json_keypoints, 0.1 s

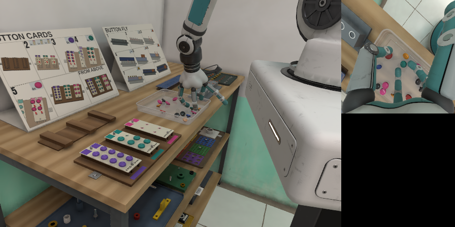R 261 -528 35, -19 -28 -94, 53 78 -34, 51, tips 0 -34 147, 112 -36 129, 20 27 147, -20 28 147, -111 -36 131. Base. Camera 264 410 393, 9 -91 -41, -99 -13 8
{"arm": {"points": [284.1, -495.3, 147.6, 242.3, -556.3, 46.5, 280.2, -500.7, 22.5], "thumb": [0.0, -33.8, 146.6], "index": [112.3, -36.2, 129.0], "middle": [19.6, 26.9, 146.7], "ring": [-20.0, 27.6, 147.0], "little": [-111.2, -36.3, 130.7]}, "base": [0.0, 0.0, 0.000]}

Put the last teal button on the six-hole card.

{"arm": {"points": [282.9, -496.8, 143.5, 241.1, -558.3, 42.6, 279.3, -502.3, 18.4], "thumb": [0.0, -33.8, 146.8], "index": [112.4, -36.2, 128.9], "middle": [20.1, 27.5, 146.8], "ring": [-20.3, 27.9, 147.2], "little": [-113.0, -37.0, 128.4]}}
